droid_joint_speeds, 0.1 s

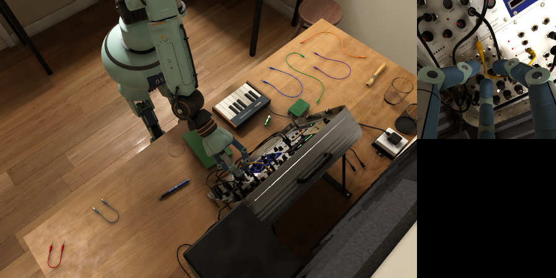R joints 16 32 109 -44 -28 4, 644 -116 234, 81 8 -58, 48 47 74, 19, tips 0 -18 146, 15 8 147, -15 9 147. Torso joints 292. Base. Camera 891 -425 1099, -39 31 -87, 66 75 -3

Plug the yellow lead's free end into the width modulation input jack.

[0.01, 0.03, -0.22, -1.05, 0.27, 1.11, 0.87, 0.000, 0.000, 0.000, 0.000, 0.000, 0.000, 0.000, 0.000, 0.000, 0.000, 0.000, 0.000, 0.00]
